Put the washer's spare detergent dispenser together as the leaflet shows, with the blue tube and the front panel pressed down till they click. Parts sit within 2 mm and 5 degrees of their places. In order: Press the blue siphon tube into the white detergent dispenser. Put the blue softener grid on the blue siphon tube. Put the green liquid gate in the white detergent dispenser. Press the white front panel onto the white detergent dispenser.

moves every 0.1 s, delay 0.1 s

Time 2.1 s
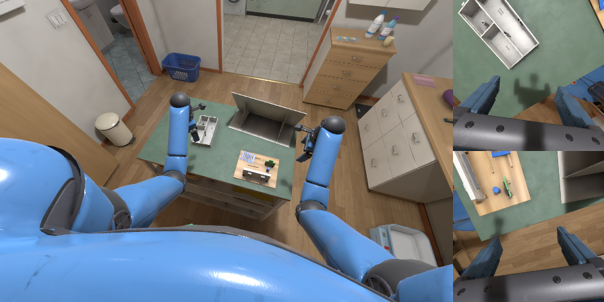C559 R592671352494599515539489592094e571642273 L457671380503599511546508412094e453641299

hold
L501495502501499499500
L504487507504497497500
L507476513507495494500
L509467517509494492500
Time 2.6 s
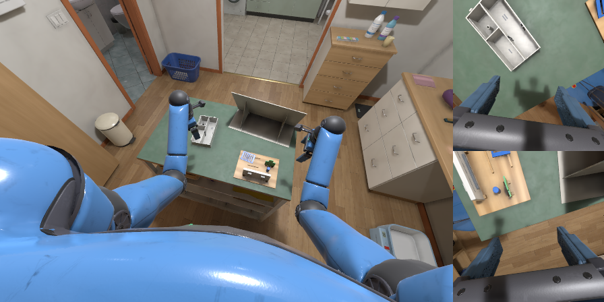C559 R592671352494599515539489592094e571642273 L458667382506599515549510413094e452641300

L511460520509492490500
L513456522509491489500
L514454523508491489500
L514453524507491489500
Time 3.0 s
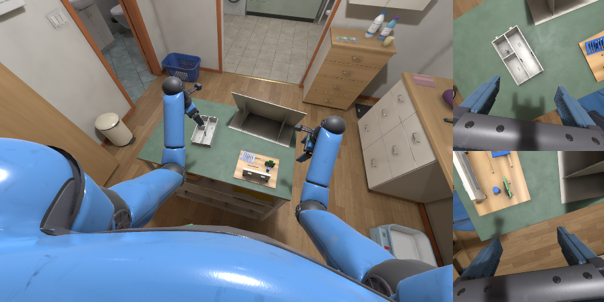C559 R592671352494599515539489592094e571642273 L464650392518594530561513422094e452638305

L513453523506492489500
L513454522504492489500
L512457521503493490500
L510461519502494491500
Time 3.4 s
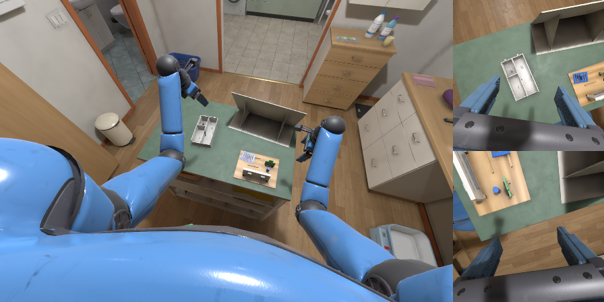C559 R592671352494599515539489592094e571642273 L469629402528587540572508431094e452630315

L508469514502495493500
L506478510501496496500
L504487505501498498500
L501495502
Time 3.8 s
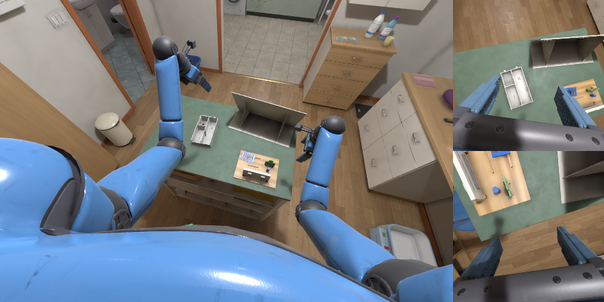C559 R592671352494599515539489592094e571642273 L473617408533584544577503437094e452622323

hold
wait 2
B502500498
B506500492
B512501485
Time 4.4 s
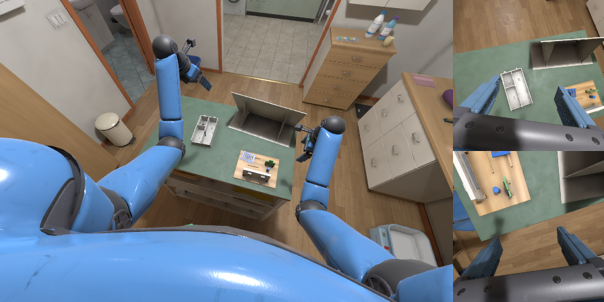C559 R592671352494599515539489592094e571642273 L473617408533583544577503437094e452622324

B518501478
B523501473
B526501469
B527501466
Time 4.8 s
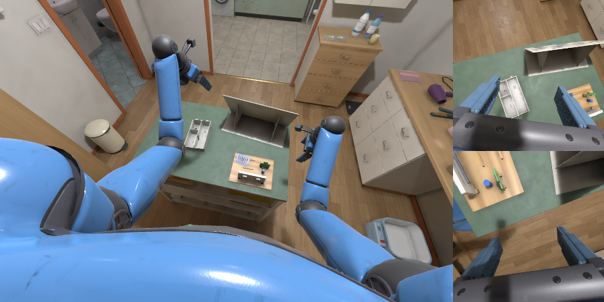C559 R592671352494599515539489592094e571642274 L473616408533583544577503437094e453622324

B528501465
B527501467
B524501470
B520500474
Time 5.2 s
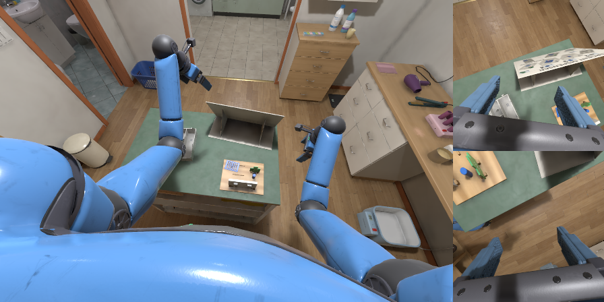C559 R592672352494599515539489592094e571642273 L473617408533583544577503437094e452622323

B516500479
B511501487
B505501494
hold
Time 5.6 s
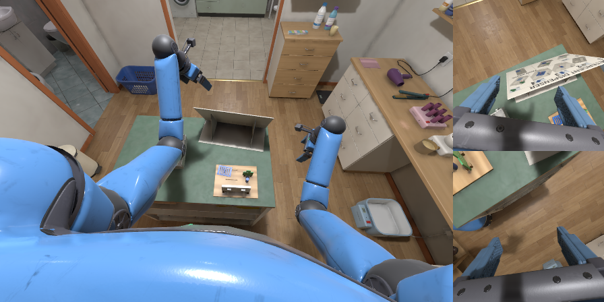C559 R592672352494599514539489592094e570642272 L472617408533584544577503437094e451622323

hold
hold
hold
hold
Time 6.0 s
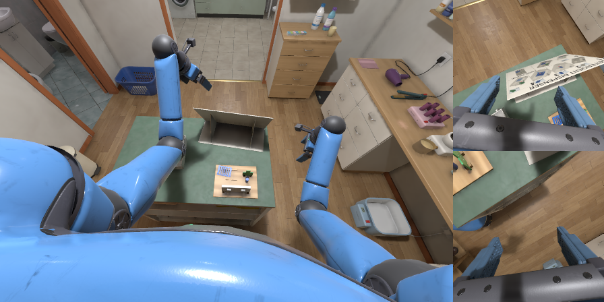C559 R592671352494599515539489592094e571642274 L473616408533583544577503437094e453622324

hold
hold
hold
hold
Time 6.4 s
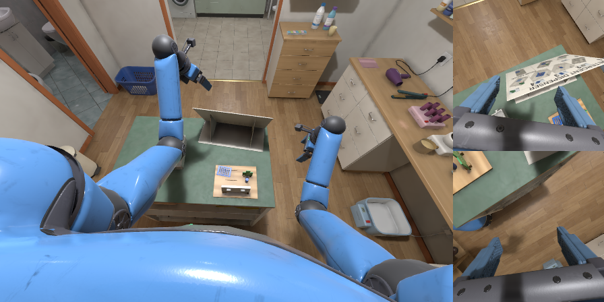C559 R592672352494599515539489592094e571642273 L472617408533583544577503437094e452622323

hold
R500504500e500504500 L500503500e500504500
R500511500e500511500 L500511500e500511500
R500519500e500518500 L500519500e500518499
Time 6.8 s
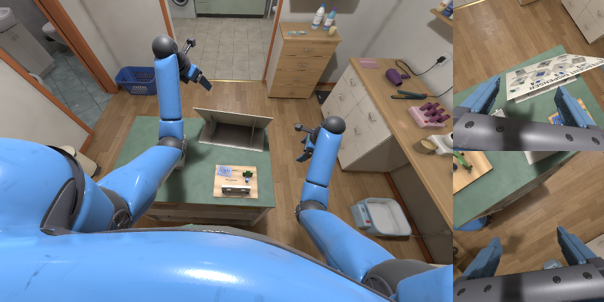C559 R592672352494599515539489592094e571642273 L473617408533583544577503437094e452622324

R500524500e500521499 L500524501e500522498
R500525500e500521499 L500525500e500523498
R500521500e500520500 L500521499e500521499
R500519499e500520500 L500519499e500520500
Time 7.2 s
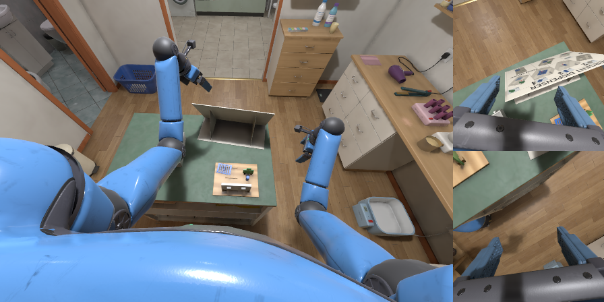C559 R592673352494599514539489592094e571642272 L472619408533583544577503437094e452623323

R500518499e500520500 L500519499e500520501
R500519500e500520500 L500520500e500520500
R500519500e500520501 L500518500e500519501
R500514500e501519502 L500514500e500517503
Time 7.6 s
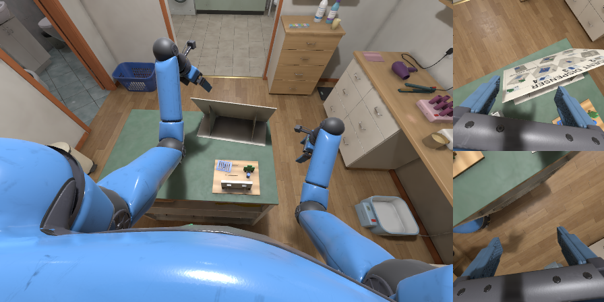C559 R592673352494599515539489592094e571642273 L473618408533583544577503437094e452623323

R500506500e501512502 Le500510503
hold
L500499499
hold
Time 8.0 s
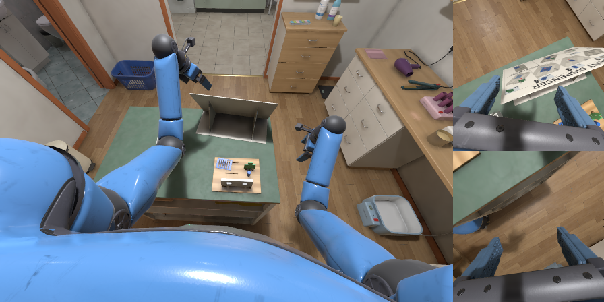C559 R592671352494599515539489592094e571642273 L473616408533583544577503437094e452622323

hold
L504499508498500501500
L509498517496501501500
L510498518496501501500
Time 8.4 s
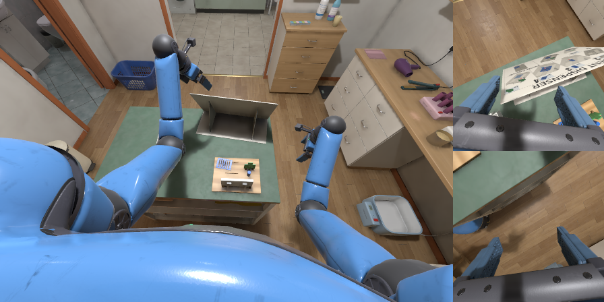C559 R592671352494599515539489592094e571642273 L473616409533584543577503437094e453620325

L507498515497501501500
L504498508498500501500
L501499502
L500499500
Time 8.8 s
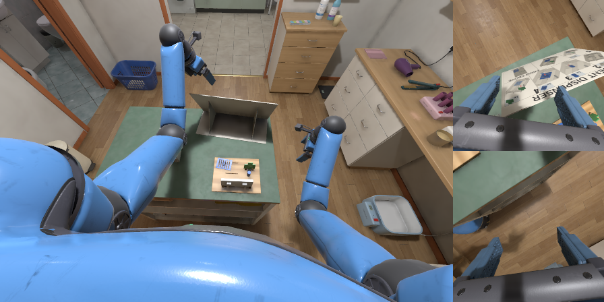C559 R592671352494599515539489592094e571642273 L476616416532587538577500436094e454613330

hold
hold
hold
L501503491501502500460
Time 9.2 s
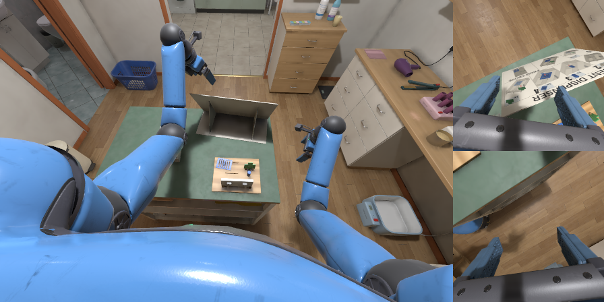C559 R592671352494599515539489592094e571642273 L477616416532587538577500436094e455613330

L502506480502503500460
L504510470504503499460
L508512464507504498460
L514515459507506498460
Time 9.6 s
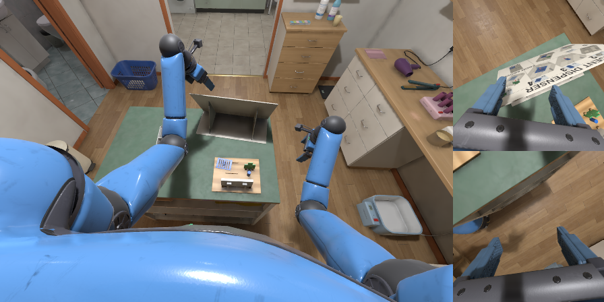C559 R592671352494599515539489592094e571642273 L478619406534584541574503433067e455621324

L518517456506507498468
L521519456504507499500
L525519457502508500500
L527519457500508500500
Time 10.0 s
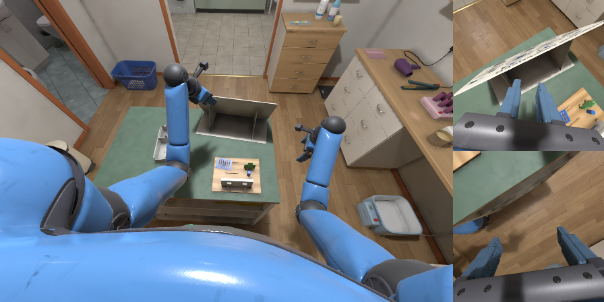C559 R592671352494599515539489592094e571642273 L486626387540580545567508426028e456636308

L529520458499508500500
L530520459499509501500
L531519460499509501500
L532519461498509501500
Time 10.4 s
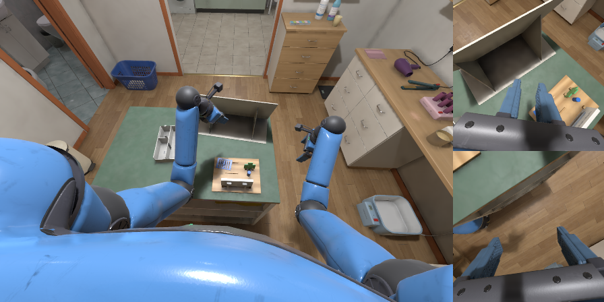C559 R592671352494599515539489592094e571642273 L499635369544581539557508418028e460644293

L532519462497509502500
L532520463496509503500
L532522462495509504500
L530524463495510504500
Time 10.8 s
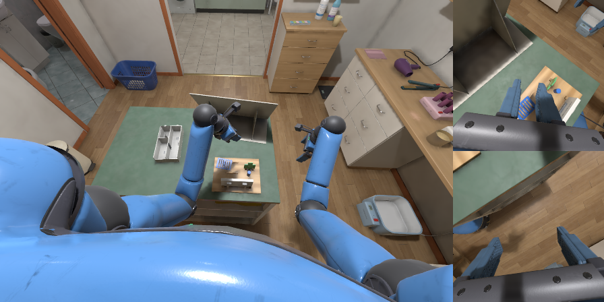C559 R592671352494599515539489592094e571642273 L513644352546584529545506411028e462648282

L529527464494510505500
L527531466494510505500
L524534469495509505500
L518536476497508503500
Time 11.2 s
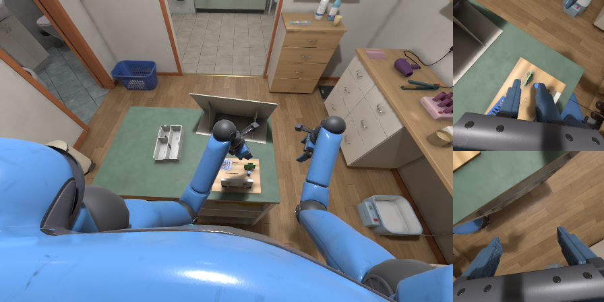C559 R592671352494599515539489592094e571642273 L526657337542589516531502405028e464650275

L513534484499507501500
L507527491499505500500
L502518497499503500500
L500509499500502500500
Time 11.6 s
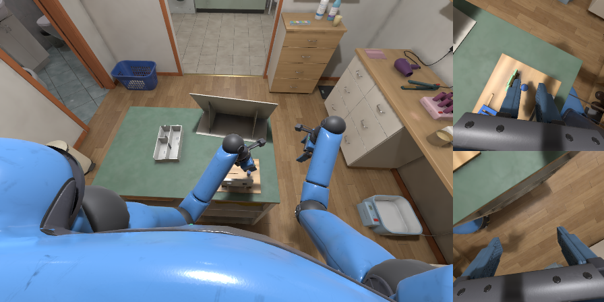C559 R592671352494599515539489592094e571642273 L531670331541591510523500403028e462651269

L500503500
hold
L500500500
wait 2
L500506501
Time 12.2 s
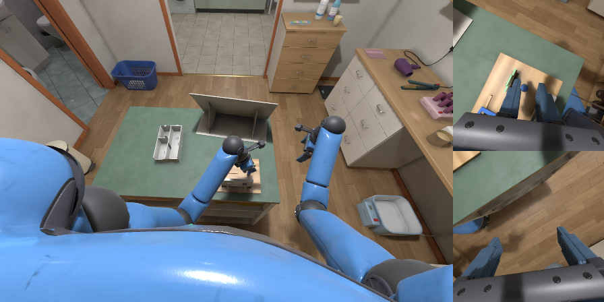C559 R592671352494599515539489592094e571642273 L531672331541591509522500402028e461651268

L500513501
L499520501
L499524502
L500524502
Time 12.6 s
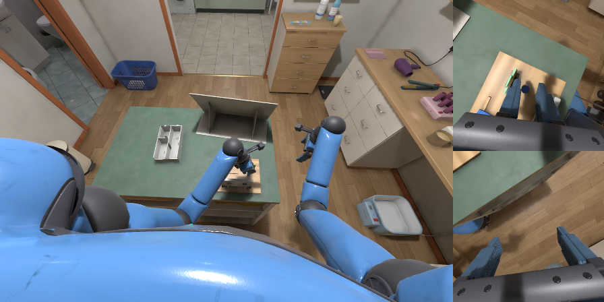C559 R592671352494599515539489592094e571642273 L531677331541591509521500402028e460652267

L500522501
L500518500
L500513500
hold
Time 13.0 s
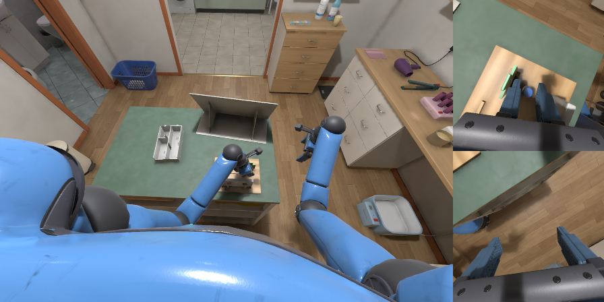C559 R592671352494599515539489592094e571642273 L531687332541591509521500402028e459652265

L499501499
L499500499500500500472
L500500500
hold
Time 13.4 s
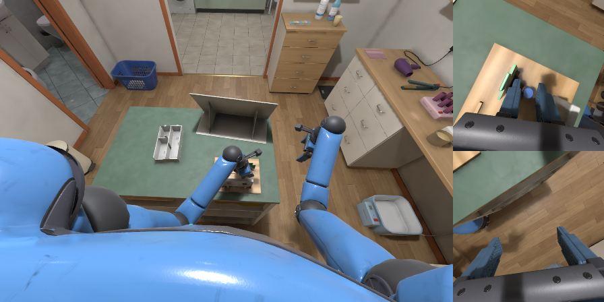C559 R592671352494599515539489592094e571642273 L531689332541591509521500402028e458652265

hold
hold
hold
L500498500
L500490500
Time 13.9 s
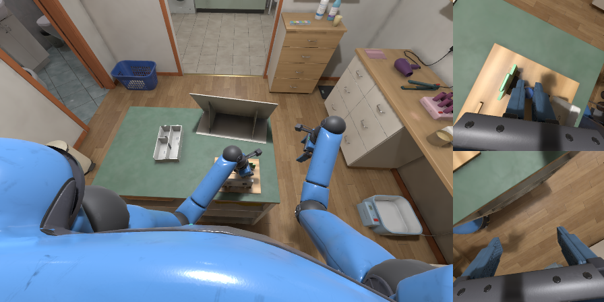C559 R592671352494599515539489592094e571642273 L531689332541591509521500402017e459652265

L498481500500499500500
L488474500500496500500
L476472501500492500500
L462479501499488500500
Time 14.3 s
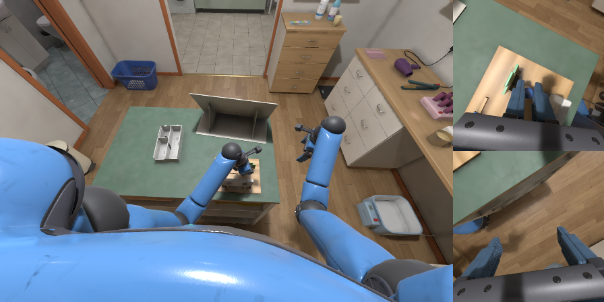C559 R592671352494599515539489592094e571642273 L529681332541591511524500403017e458652265

L452488503499485500500
L449493509500484500500
L449494515500485501500
L450495520500485501500
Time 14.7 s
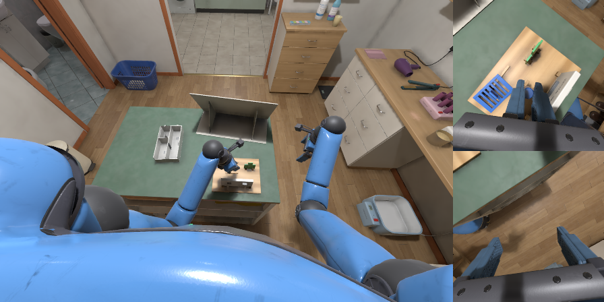C559 R592671352494599515539489592094e571642273 L510674334539590518544500410017e453653258

L452495523500484501500
L452496525500484501500
L452495527500484501500
L453495528500484501500
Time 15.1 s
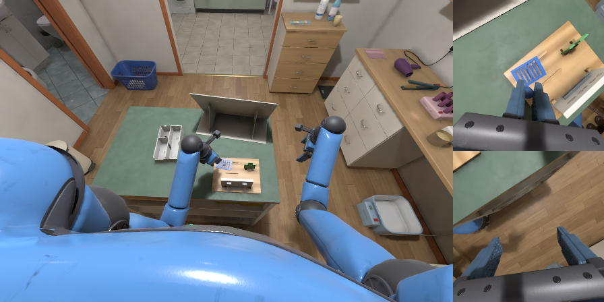C559 R592671352494599515539489592094e571642273 L488672343533591526563499423017e452653257

L453495528500484501500
L453495529501484500500
L454495530501484500500
L454494530500484501500
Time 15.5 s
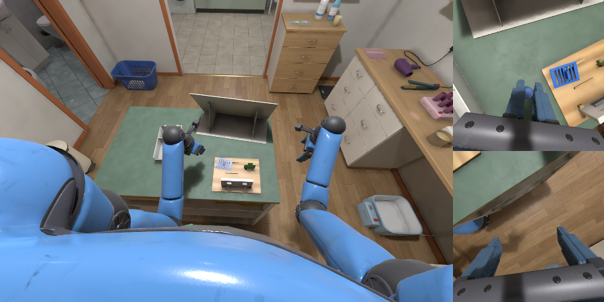C559 R592671352494599515539489592094e571642273 L468670355526590534580499440017e451652264

L454494530500484501500
L454495530500484501500
L455495530500485501500
L454495530500485500500
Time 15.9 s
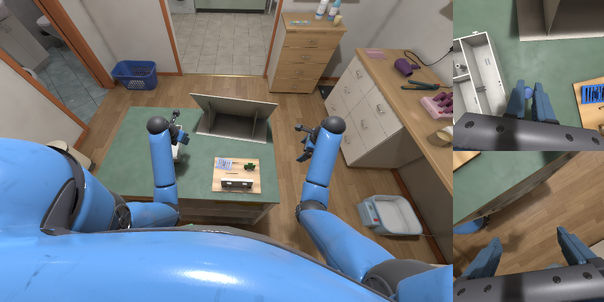C559 R592671352494599515539489592094e571642273 L447668368517591538592500461017e448651275

L454497529501484500500
L454499529501484501500
L455502528500484501500
L461508525500486500500
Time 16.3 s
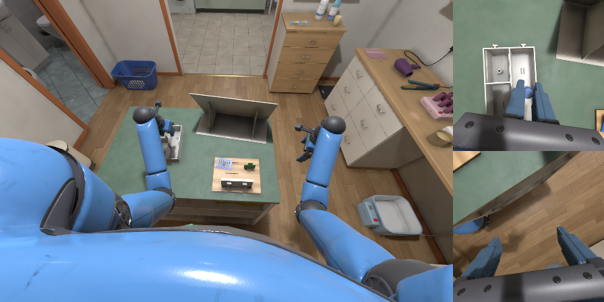C559 R592671352494599515539489592094e571642273 L427667381508591541599500483017e442647287

L468514521501488501500
L480515513501491501500
L491514505500494500500
L498509501
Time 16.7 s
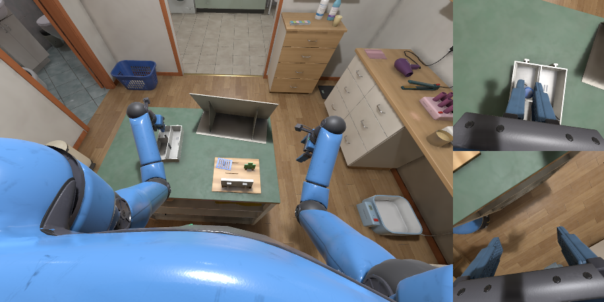C559 R592671352494599515539489592094e571642273 L414672390500591542600500501017e438643293

L500504500
hold
L500500500
hold
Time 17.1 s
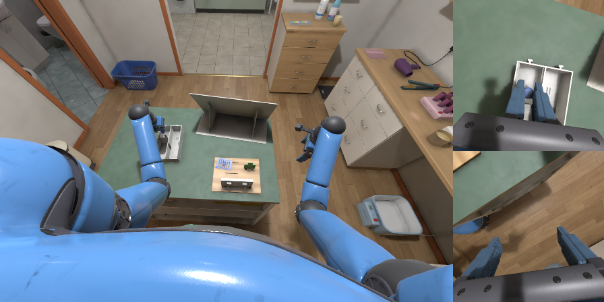C559 R592671352494599515539489592094e571642273 L413674390499591542600500503017e438643293

hold
L501501500
L501503500
L501505501
L501505501501500500500
L501505501
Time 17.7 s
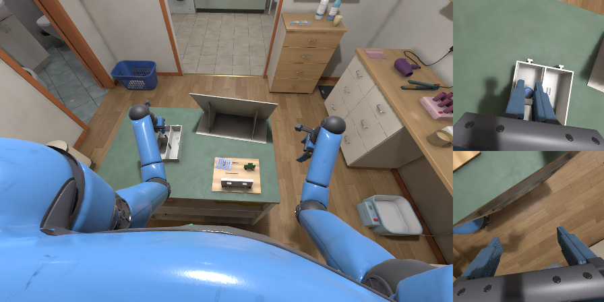C559 R592671352494599515539489592094e571642273 L413676390499591542600500503017e438644293

L501505500
L500505499
L500506499
L500506500
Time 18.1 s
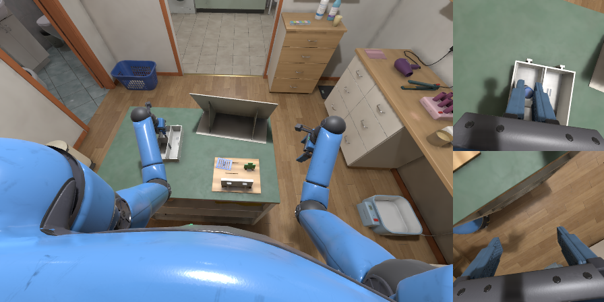C559 R592671352494599515539489592094e571642273 L413678391499590543600500503017e439644292

L500505500
L500505500
L500505500
L500505500
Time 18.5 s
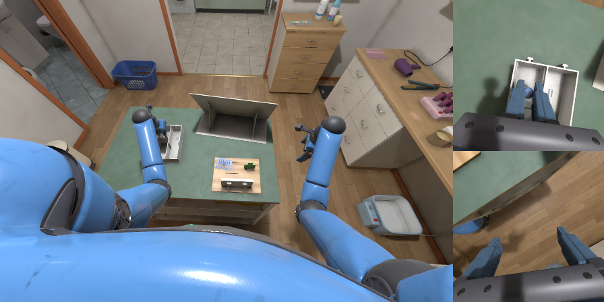C559 R592671352494599515539489592094e571642273 L413681391499590543600500503017e439644292

L500505500
L500505499
L500507499
L500509500
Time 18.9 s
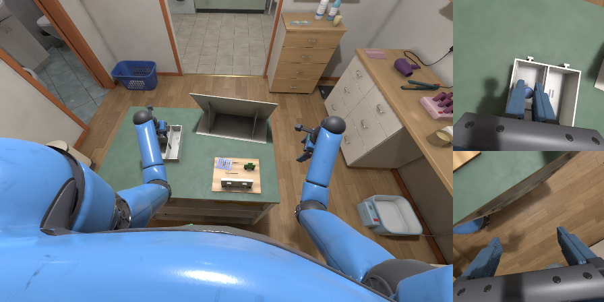C559 R592671352494599515539489592094e571642273 L413682391499590543600500503017e439644292

L500506501
L500505500
L500504500
L500505500
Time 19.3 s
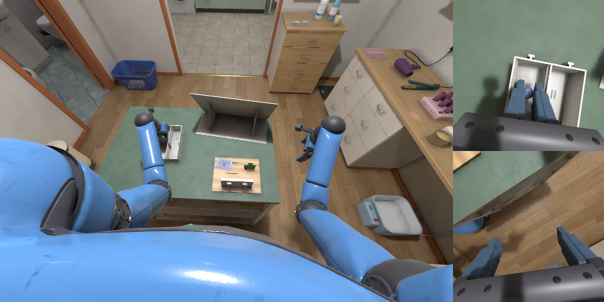C559 R592671352494599515539489592094e571642273 L413686391499590543600500503017e439645291

L500505500
L500506499
L500506499
L500505500
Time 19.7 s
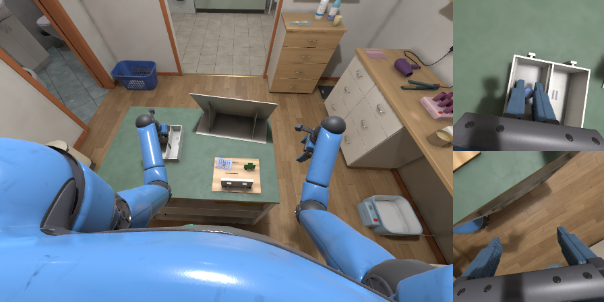C559 R592671352494599515539489592094e571642273 L413688391499590543600500503017e439645290

L500506500
L500507500
hold
L500507500
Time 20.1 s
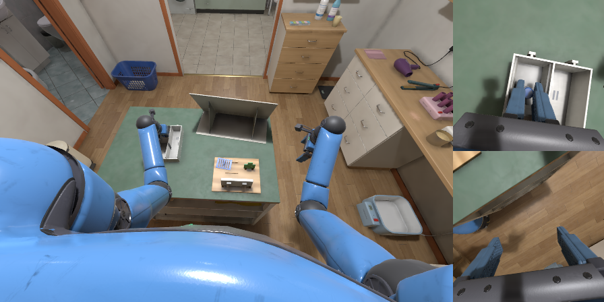C559 R592671352494599515539489592094e571642274 L413689391499590543600500503017e439645291

hold
hold
L500503500
L500500500500500500510
L500500500500500500507
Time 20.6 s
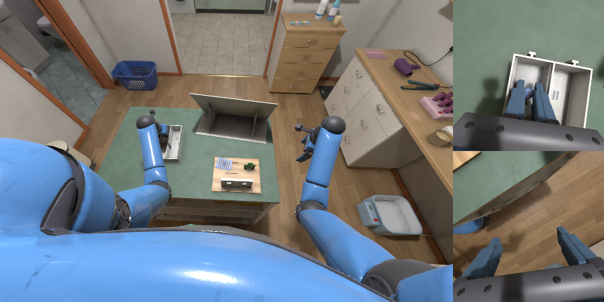C559 R592671352494599515539489592094e571642273 L413689391499590543600500503017e439645291

hold
hold
hold
hold
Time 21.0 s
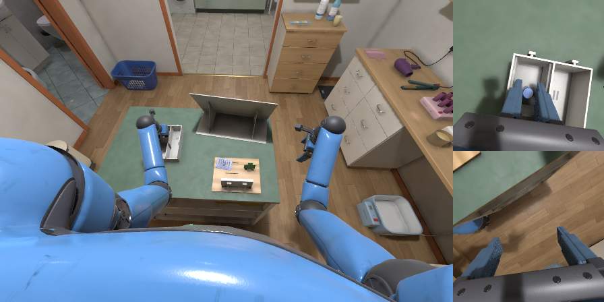C559 R592671352494599515539489592094e571642273 L413689391499590543600500503024e439645290

L500498500
L500490500
L501479499500501500526
L507469497501506499500
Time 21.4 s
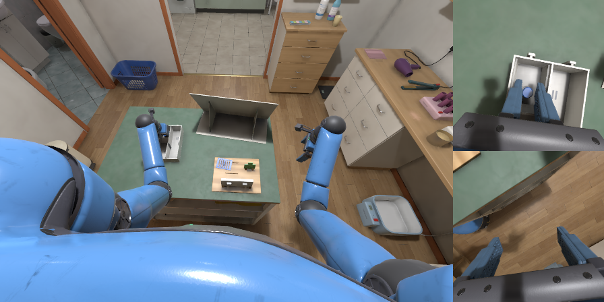C559 R592671352494599515539489592094e571642273 L413686391499590543600500503024e439645290

L516464494502513497500
L530470486503521496500
L543480480505527494500
L550490476505530493500
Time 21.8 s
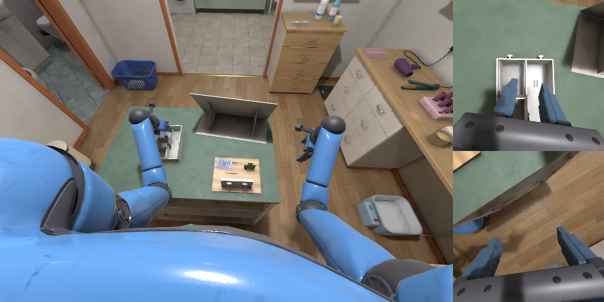C559 R592671352494599515539489592094e571642273 L423673386513588545598496479045e439645289

L552497474505531493500
L553502474505531493500
L553505474505531493500
L552506473505531493500
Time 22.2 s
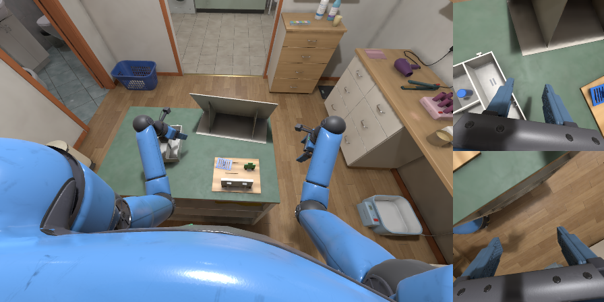C559 R592671352494599515539489592094e571642273 L446671375542582539578491438050e443649281

L552507472505531493500
L551507471505531493500
L550507471505531493500
L550507471504531493500
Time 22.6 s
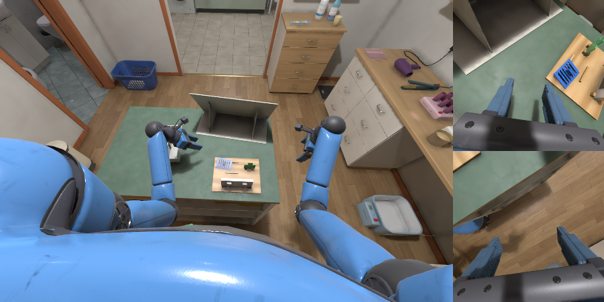C559 R592671352494599515539489592094e571642273 L468674363563575521540491409050e446650276

L549507471504531493500
L545507473504528494500
L538506476504524494500
L528504482503518495500
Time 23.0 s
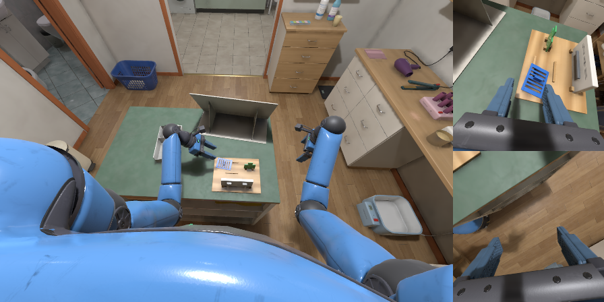C559 R592671352494599515539489592094e571642273 L489677351573568495497496400050e450650276

L518503488502513497500
L509501494
L504500498500502499500
L501500499
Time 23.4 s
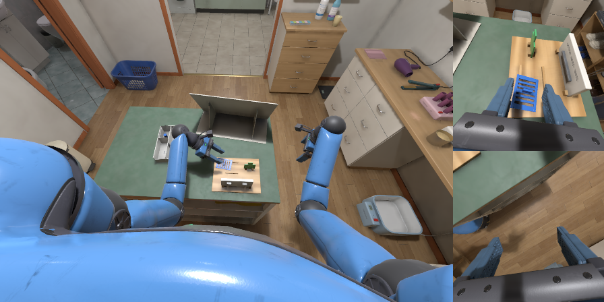C559 R592671352494599515539489592094e571642273 L495678347574566485481499402050e451650277

hold
hold
hold
L505505497505500499486
L511510495509500498500
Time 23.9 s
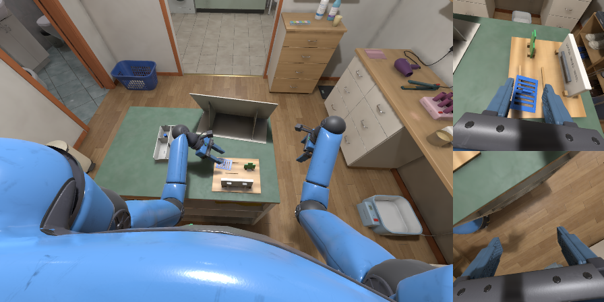C559 R592671352494599515539489592094e571642273 L496678347574565485481499402050e451650277

L511517495511500497500
L509522496512500497500
L505521498508500498500
L501516500503500499500
